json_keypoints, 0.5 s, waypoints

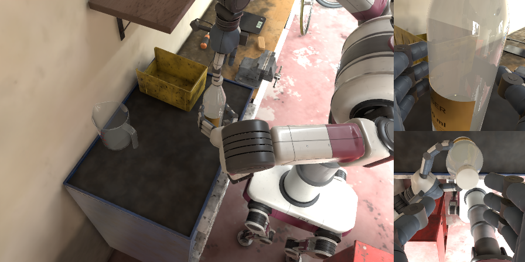R 480 141 337, -1 0 -100, 9 -100 0, 53, tips 0 -36 145, 23 35 146, 0 35 146, -23 35 146. L 479 144 137, 64 -77 0, -77 -64 0, 67, tips 0 46 145, 23 -39 147, 0 -39 147, -23 -39 146. Camera 326 771 957, 17 -53 -83, -92 -38 5
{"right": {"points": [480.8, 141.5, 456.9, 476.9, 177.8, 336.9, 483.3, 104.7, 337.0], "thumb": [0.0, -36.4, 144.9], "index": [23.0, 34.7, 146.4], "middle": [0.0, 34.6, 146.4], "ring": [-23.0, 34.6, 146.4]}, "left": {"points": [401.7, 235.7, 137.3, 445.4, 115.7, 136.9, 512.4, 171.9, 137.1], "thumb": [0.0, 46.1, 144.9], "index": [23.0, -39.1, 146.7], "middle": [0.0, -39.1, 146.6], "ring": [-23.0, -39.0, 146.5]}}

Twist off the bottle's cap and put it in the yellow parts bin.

{"right": {"points": [482.6, 136.9, 431.9, 479.1, 169.0, 311.9, 485.0, 104.2, 312.0], "thumb": [0.0, -29.4, 143.8], "index": [23.0, 31.6, 146.4], "middle": [0.0, 31.6, 146.4], "ring": [-23.0, 31.6, 146.4]}, "left": {"points": [401.8, 235.7, 137.2, 451.0, 120.3, 137.0, 506.8, 167.2, 137.0], "thumb": [0.0, 28.8, 143.2], "index": [23.0, -29.0, 145.7], "middle": [0.0, -29.8, 145.7], "ring": [-23.0, -30.9, 145.8]}}
